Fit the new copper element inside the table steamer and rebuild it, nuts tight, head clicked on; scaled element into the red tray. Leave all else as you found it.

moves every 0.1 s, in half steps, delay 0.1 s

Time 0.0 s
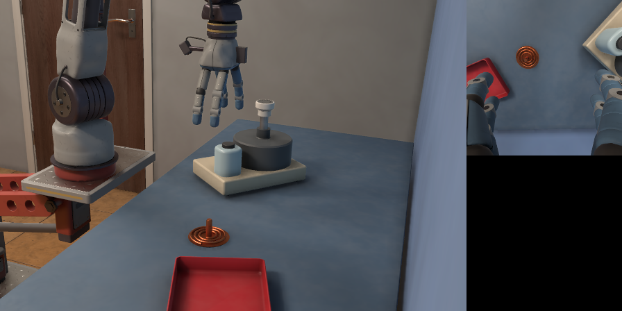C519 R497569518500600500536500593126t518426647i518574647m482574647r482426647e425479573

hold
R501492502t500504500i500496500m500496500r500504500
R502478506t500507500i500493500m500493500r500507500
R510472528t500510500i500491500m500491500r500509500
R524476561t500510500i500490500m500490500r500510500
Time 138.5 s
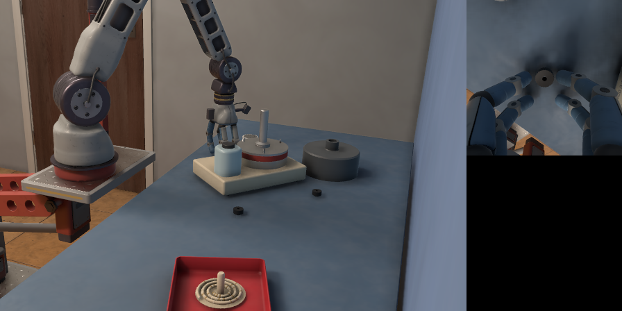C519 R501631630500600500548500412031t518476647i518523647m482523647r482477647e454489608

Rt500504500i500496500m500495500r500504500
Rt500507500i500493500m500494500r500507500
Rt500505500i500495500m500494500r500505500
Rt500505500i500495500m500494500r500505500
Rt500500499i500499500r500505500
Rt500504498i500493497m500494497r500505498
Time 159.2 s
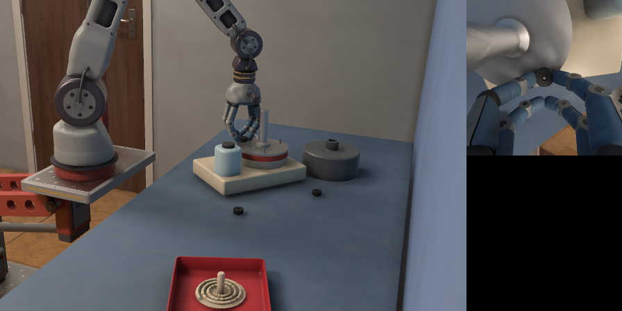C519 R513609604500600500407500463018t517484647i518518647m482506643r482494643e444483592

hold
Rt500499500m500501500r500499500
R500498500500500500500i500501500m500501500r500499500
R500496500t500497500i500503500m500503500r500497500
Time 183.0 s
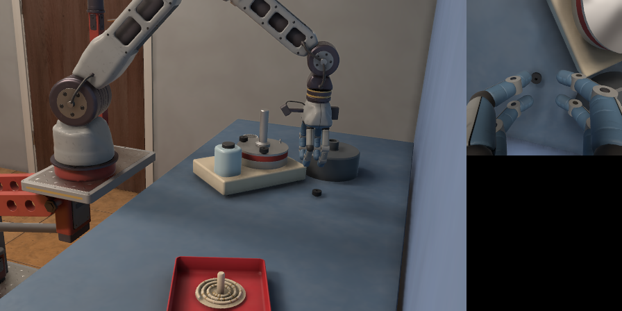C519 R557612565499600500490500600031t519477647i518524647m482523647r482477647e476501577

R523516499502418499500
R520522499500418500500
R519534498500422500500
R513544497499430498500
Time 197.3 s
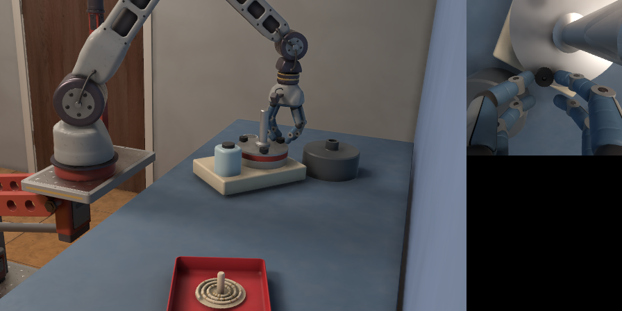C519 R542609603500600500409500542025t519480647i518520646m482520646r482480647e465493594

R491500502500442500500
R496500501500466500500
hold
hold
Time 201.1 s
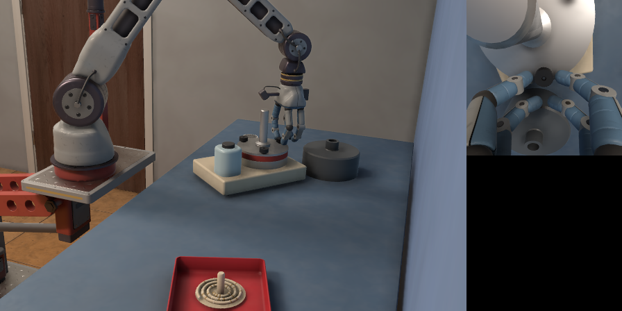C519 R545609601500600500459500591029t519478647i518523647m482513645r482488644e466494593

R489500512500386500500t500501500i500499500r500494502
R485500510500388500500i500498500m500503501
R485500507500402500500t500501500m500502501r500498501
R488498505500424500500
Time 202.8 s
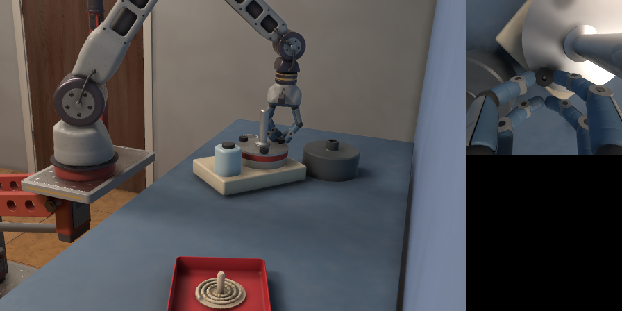C519 R542609604500600500403500524019t519483646i518518646m482506643r482494643e464493594

R512500493500590500500
R512500490500600500500
R510500487500602500500i500482493
R507500486500602500500
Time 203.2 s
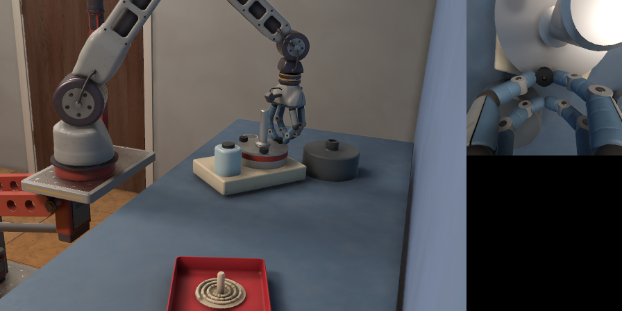C519 R544609602500600500436500577018t519483646i518518646m482506643r482494643e466494593

R506500485498602501500
R503500485498602501500
R500500484500598500500
R497500487500586500500
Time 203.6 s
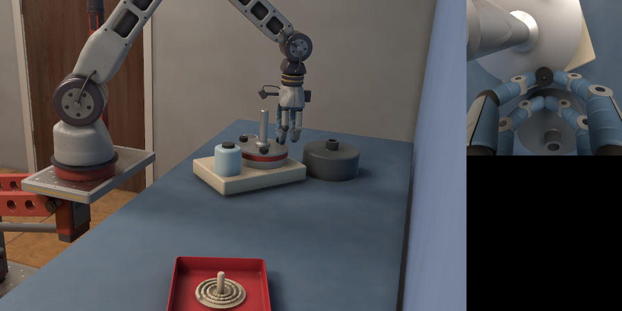C519 R545609599500600500502500600018t518483646i518518646m482506643r482494643e467494592

R497500490500568500500
R498500494500540500500
hold
hold
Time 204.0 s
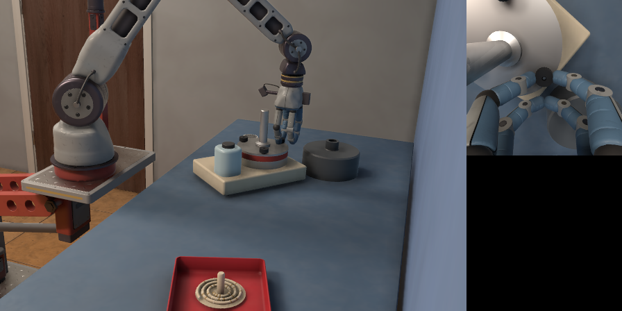C519 R545609597500600500541500591018t518483646i518517646m482506643r482494643e466494591

hold
R499500498500510500500
R499500498500520500500
R497500497500526500500
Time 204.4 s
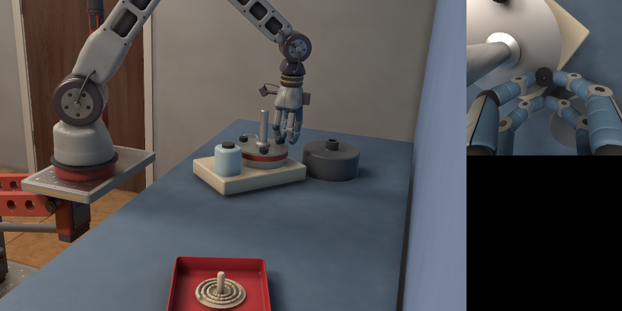C519 R544609597500600500545500589018t518483646i518517646m482506643r482494643e466494591

R497500497500526500500
hold
R499500498500506500500
Ri499483494
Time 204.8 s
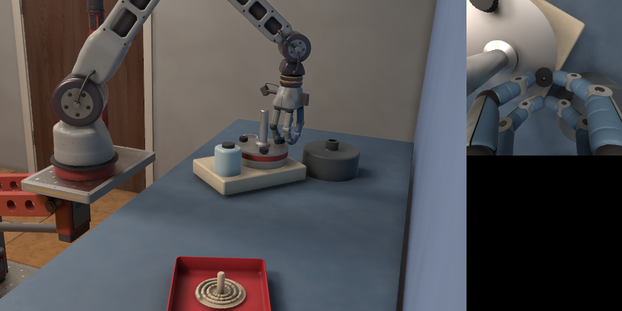C519 R544609597500600500557500582018t518483646i518517646m482506643r482494643e466494591

hold
R500500500t501509497i499487496m500495498r500505498
Rt500503499i500495498m500498499r500502499
Rt500499500i500500499m500501500r500499500
Ri500501500
R500500500500498500500t500499500m500501500r500499500
R500498500t500499500i500501500m500501500r500499500
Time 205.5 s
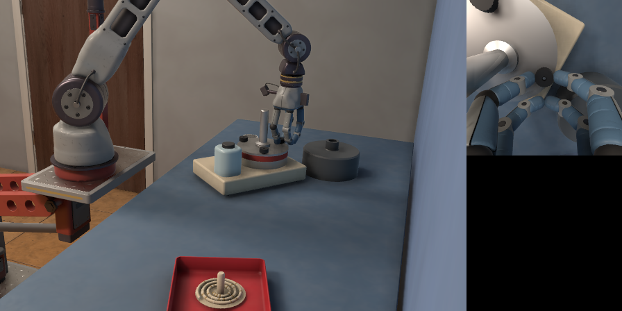C519 R544609596500600500557500582022t518482647i518519647m482507643r482493643e466494591

R500496500t500497500i500502500m500503500r500497500
R500486500500502500500t500494500i500507500m500510502r500490502
R503476500t501494500m500514503r500486503
R519460505i500504500m500513503r500487503
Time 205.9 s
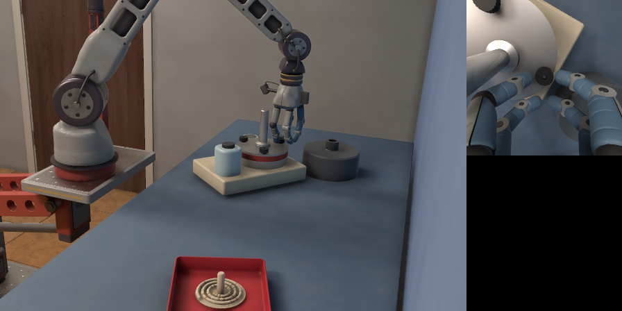C519 R544607596500600500556500583030t518477647i518523647m482513644r482487644e465493591

R540452511i500501500
R566466518i500499500m500505501
R589488523r500498500
R601504526498502501500r500498500
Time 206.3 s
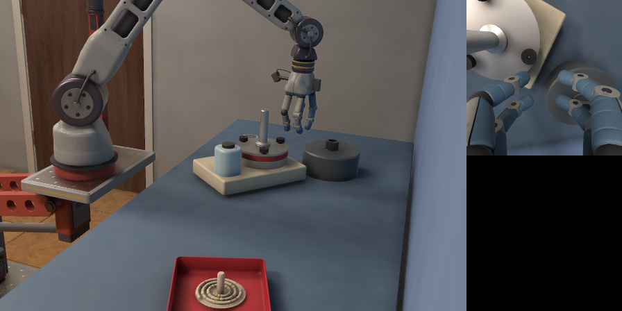C519 R554600599500600500556500583035t519475647i518525647m482524647r482477647e467495592

R601504526
R591512523
R576518520
R549524512
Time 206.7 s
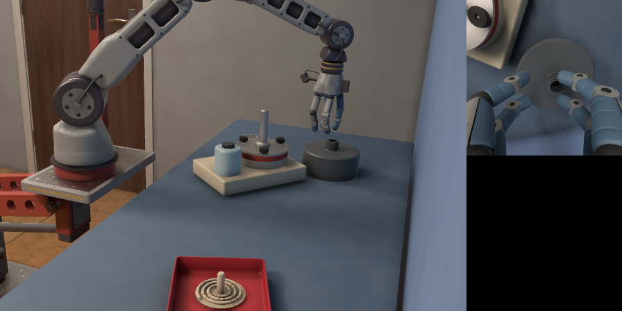C519 R573601604499600500557501582034t519475647i518525647m482525647r482475647e483508595

R522526505
R506516501
R500508500
hold
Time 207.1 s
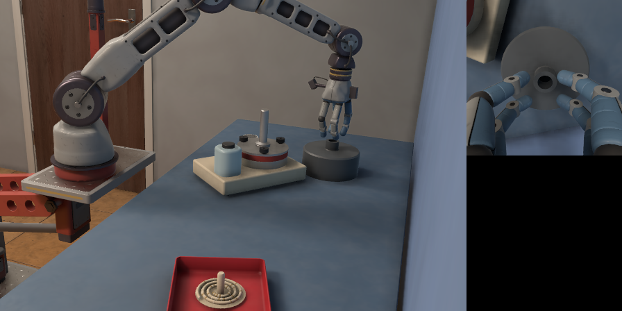C519 R578605605500600500557501582034t519475647i518525647m482525647r482475647e489514596

hold
R498508501
R500518503
R500530503
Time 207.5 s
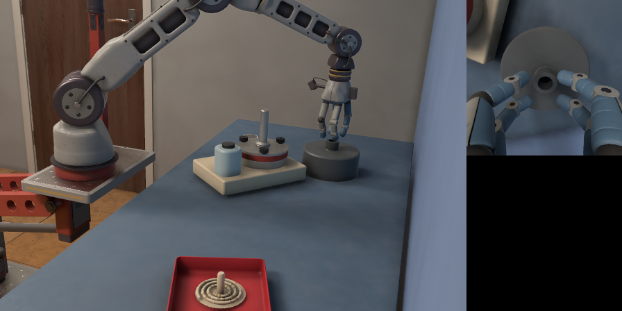C519 R578606605500600500557500582034t519475647i518525647m482525647r482475647e489514596

R498534501
R500530500
R500520500
R500512500
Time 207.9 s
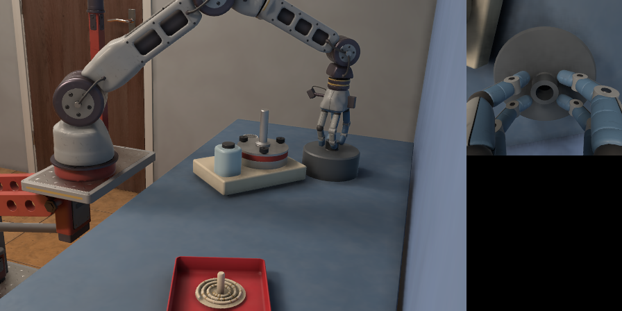C519 R578613605500600500557500582034t519475647i518525647m482525647r482475647e490516596

hold
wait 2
Rt500502500i500498500m500498500r500502500
Rt500505500i500495500m500494500r500505500
Rt500505500i500495500
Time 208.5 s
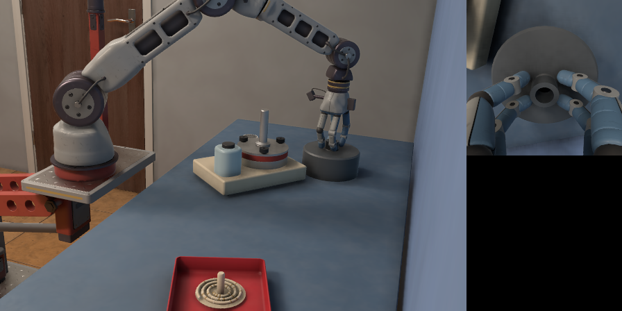C519 R578614605500600500557500582034t519475647i518524647m482525647r482475647e490516596

Rt500505500i500495500m500494500r500505500
Rt500505500i500495500m500494500r500505500
Rt500505500i500495500m500494500r500505500
Rt500505500i500495500m500499500r500502500
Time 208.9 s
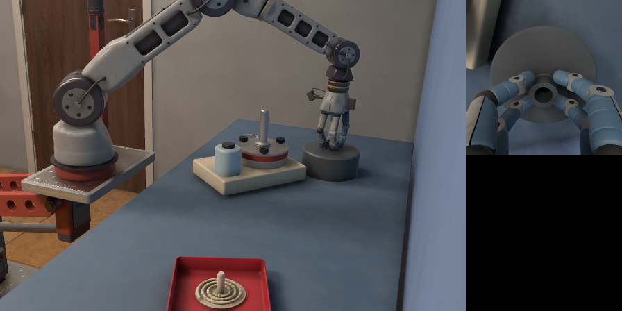C519 R578614605500600500557500582021t519482647i518519647m482518647r482481647e490516596

Rt500505500i500495500r500500499
Rt500506500i500495500
Rt500506500i500499500m500499499
Rt500507499
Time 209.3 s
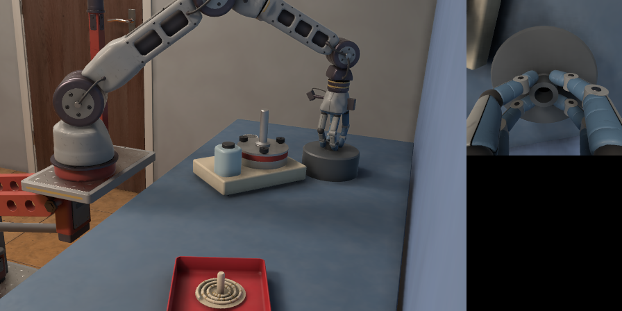C519 R578613605500600500557500582012t519486647i518514647m482518648r482481646e490516596

Rt500508499
Rt500504498i500496499m500496499
Rt499509496i500486495m500487496r500510497
Rt499515492i500477490m500478491r500519493
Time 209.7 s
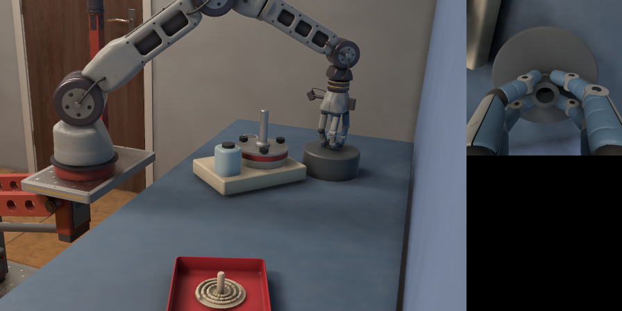C519 R578613605500600500557500582009t519490648i518515648m482519647r482481646e490516596

Rt499519490i500474486m500473487r500523490
R500498500t500513493i500482491m500481492r500515494
R500490500t499512494i500483492m500482493
R500478500t499511495i500485493
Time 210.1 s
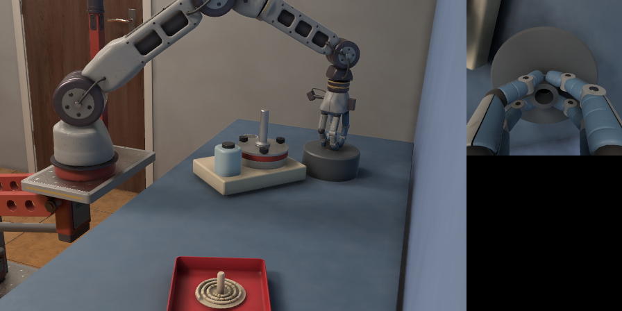C519 R578614605500600500557500582001t519492646i518510645m482516646r482483645e490516596

R500456500
R502436499
R502412499i500484492m500481492r500516493
R500400500t499513494i500481491m500479491r500519493
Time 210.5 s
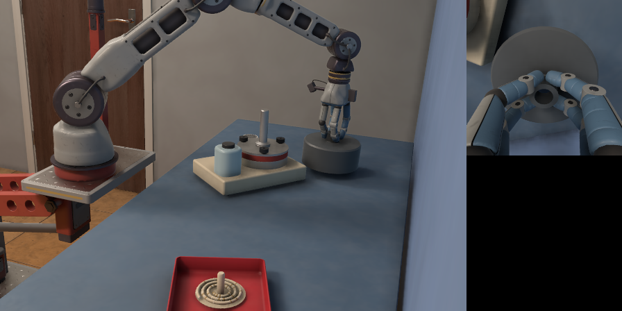C519 R578605605500600500557500582001t519493646i518510645m482517646r482483646e488514596

R501392502t499515492i500479489m500476489r500521491
R500392500t499516492i500478489m500475489r500522491
R499392498r500522490
R493392498t499515492
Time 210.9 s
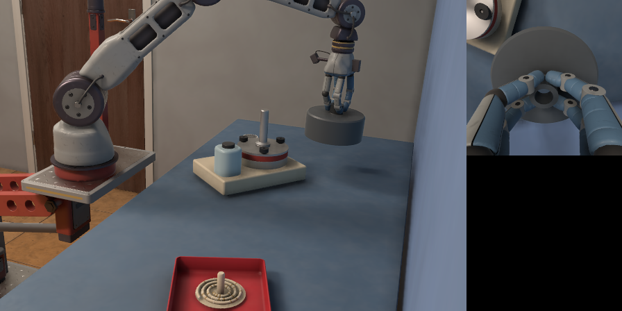C519 R578585605500600500557500582001t519493646i518510645m482516646r482483646e485509595

R476400493
R456410487
R429436480
R410468475
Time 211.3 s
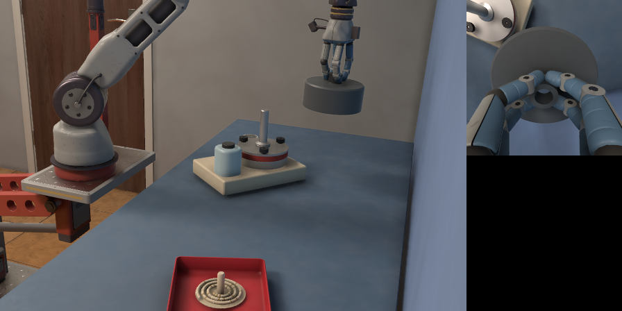C519 R573564604500600500557500582000t519493646i518509645m482516646r482483645e479504594

R398492473
R396508474
R396516474
R398518473
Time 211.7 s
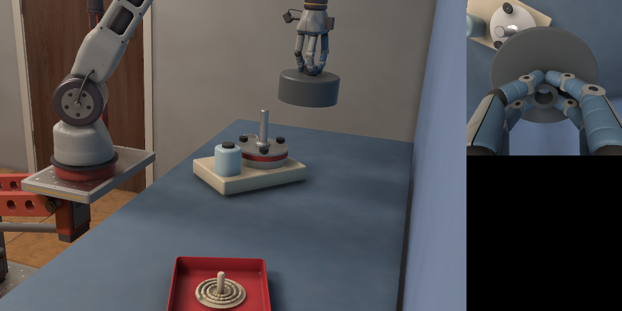C519 R553561599500600500557500582000t519493646i518509645m482516646r482483645e460490591

R402530472
R410544475
R431564482
R456572487
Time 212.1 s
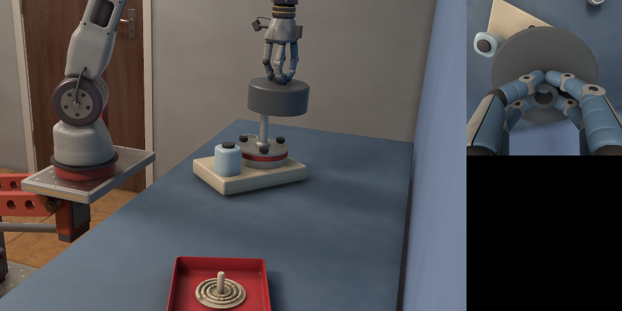C519 R533567594500600500557500582000t519493646i518509645m482516646r482483645e442482588

R479562494
R493540498
R500520500
Rt499510495i500486493m500483493r500515494
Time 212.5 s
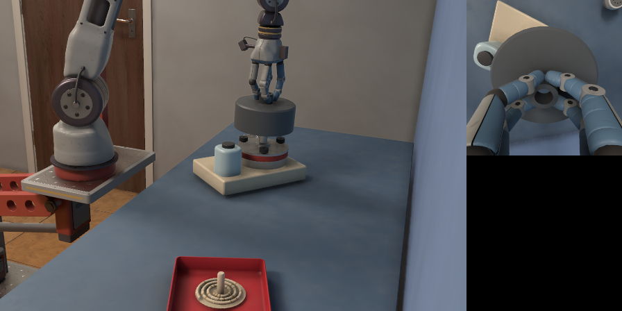C519 R527579592500600500557500582000t519493646i518509645m482516646r482483645e440481588

hold
hold
R500508503
R498516504502498499500
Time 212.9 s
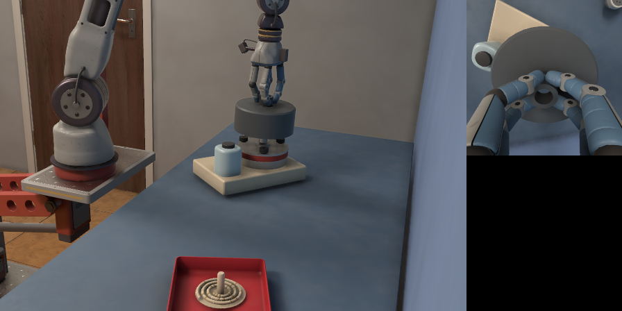C519 R527580592500600500557500582000t519493646i518510645m482516646r482483646e440481588

R498522504
R498518501
R500512500
hold
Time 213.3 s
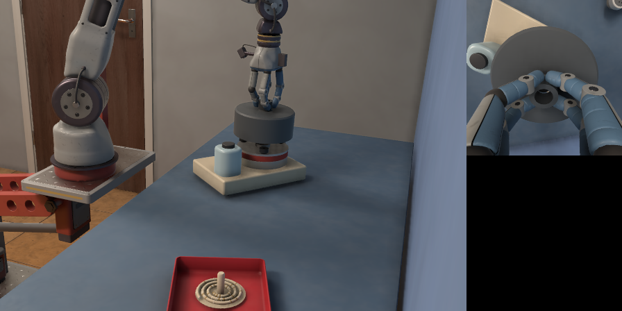C519 R527584593500600500556500583000t519493646i518509645m482516646r482483645e441482588

hold
R500500500
R500502500
R500510500
R500522500
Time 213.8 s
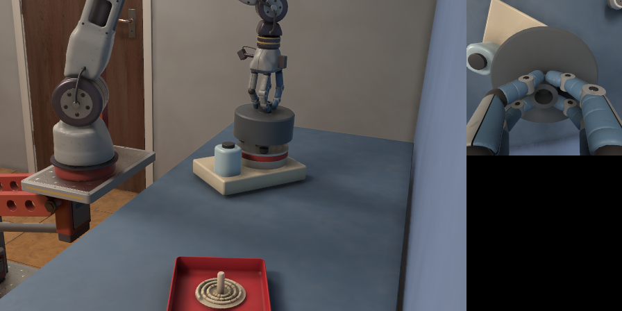C519 R527585593500600500556500583001t519493646i518510645m482516646r482483646e441482588

R500536500
R500546500
R500552500t499512494i500483492m500480491r500518493
R500552500t499514493i500481490m500478490r500520491
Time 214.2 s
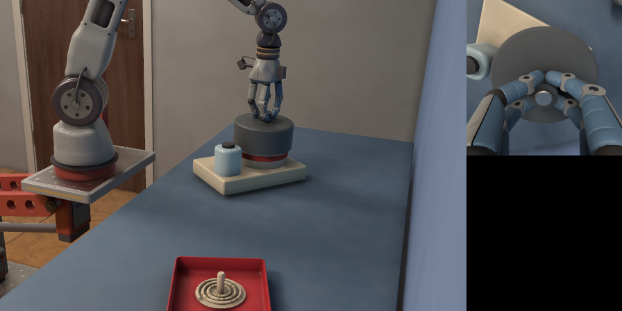C519 R527592593500600500556500583001t519493646i518510645m482516646r482483646e444483588

R500544500t499510495i500485493m500483493r500516494
R498534501
R500524500
R500518500
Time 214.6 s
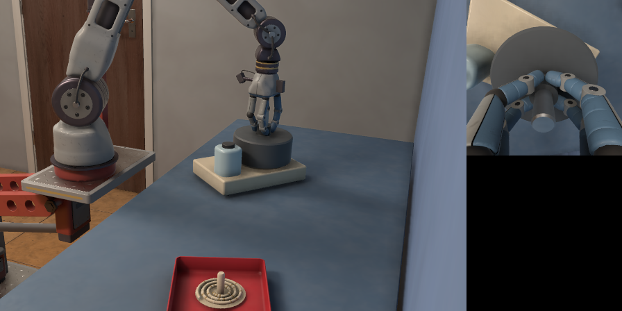C519 R527601593500600500556500583001t520493646i518509645m482516646r482483645e449485589

R500510500
hold
Rt499511495i500484493m500481493r500517494
Rt499513494i500482491m500479491r500519493
Ri500481490m500478490r500520492
Rt499504497i500491495m500488494r500511496
Rt499485500i500511500m500506499r500494500
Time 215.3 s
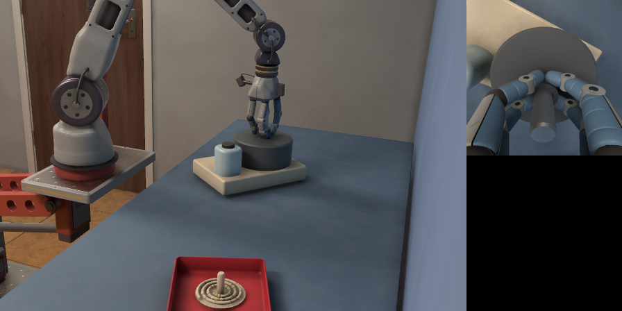C519 R527602593501600500556500583000t520493646i518509645m482516646r482483645e450485589

Rt499473501i500525501m500518500r500483501
Rt499472501i500527501m500521501r500481501
Ri500520501r500485501
Rt500494500i500508500m500507500r500493500
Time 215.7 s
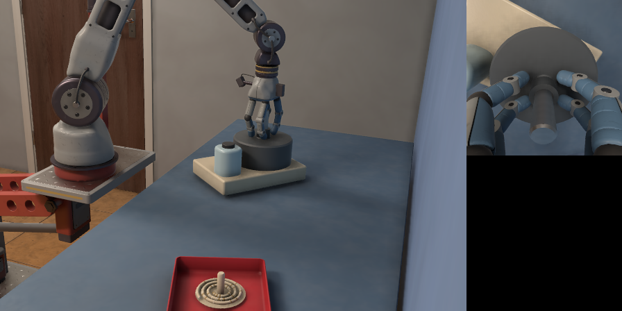C519 R527603593500600500556500583044t519469647i518529646m482530646r482470646e450485589

Rt500500501m500501500r500498500
R500498500t500501500i500499500
R500486500
R500468500
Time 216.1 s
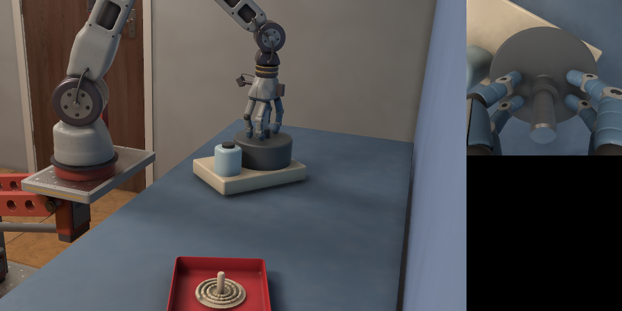C519 R527602593500600500556500583057t518464647i518536646m482536646r482464646e450485589

R500440503
R498418507
R492408528
R483418552
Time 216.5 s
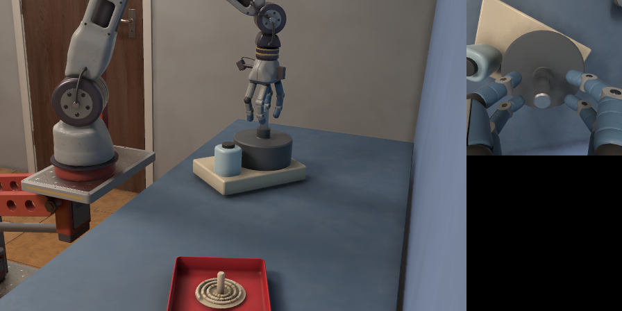C519 R527589594500600500557499583056t518464646i518536646m482536646r482464646e444483588

R475460580
R472504595
R474534604
R478538606
